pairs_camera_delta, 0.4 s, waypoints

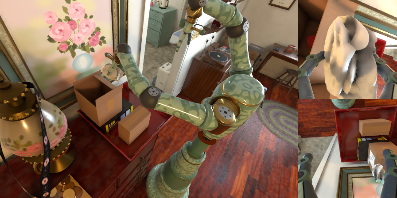R 147 -227 637, -13 68 72, -63 50 -59, 83, tips 0 -50 96, 0 49 97. L -194 -149 785, -49 35 80, 43 -70 56, 52, tips 0 33 97, 0 -30 96. Camera 842, 13 -68 -72

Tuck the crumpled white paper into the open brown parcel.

R: position x=+0 y=+0 z=+0 rotation rx=+0.0 ry=-0.1 rz=+0.1 | L: position x=-84 y=+41 z=-69 rotation rx=+5.6 ry=-5.1 rz=-5.4 grip=-15 thumb thumb_x=+0 thumb_y=-12 thumb_z=-1 index index_x=+0 index_y=+17 index_z=-3
